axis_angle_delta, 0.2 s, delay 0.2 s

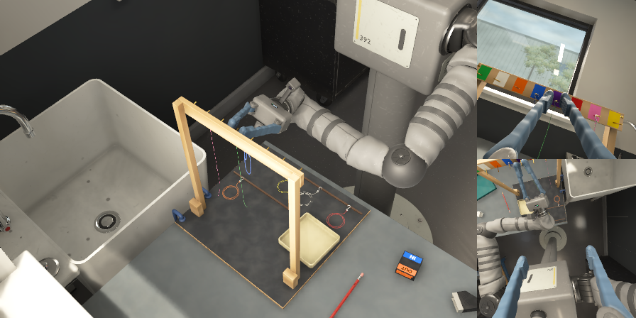R 316 -125 1396, 0 0 -100, 0 -100 0, 124. L 599 -44 1192, 89 12 45, 4 -98 19, 15. Camera 1148 590 2097, -41 -49 -77, -69 72 -8

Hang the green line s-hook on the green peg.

right position: 0.0 0.0 0.0
left gripper: 0.9
